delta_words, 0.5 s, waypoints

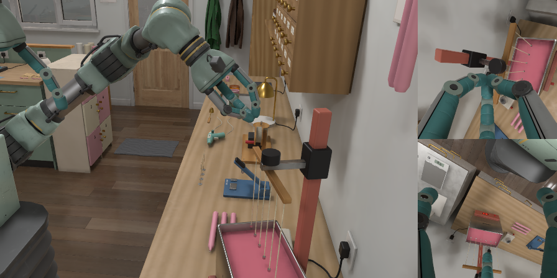R -306 188 522, 0 100 0, 10 0 99, 142, tips 0 -82 147, 71 41 147, -71 41 147. L 87 255 697, 68 71 -20, -58 36 -73, 0, tips 0 6 147, 7 -4 147, -7 -4 147. Camera 1746, 1 41 91, 100 -2 0

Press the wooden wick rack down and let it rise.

R right 2 near 1 L right 45 down 88 near 11 tipaway 0t500496498i495504497m505504497
